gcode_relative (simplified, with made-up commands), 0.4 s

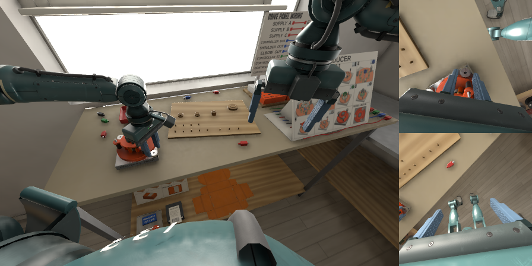R 408 -86 219, 0 0 -100, 0 -100 0, 110. L 375 257 55, 0 -1 -100, -97 23 0, 34. Base. Camera 109 22 424, 71 19 -68, 26 -97 0

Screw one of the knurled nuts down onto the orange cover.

T2 G91 G1 X-0.1 Y-0.1 Z-18.5
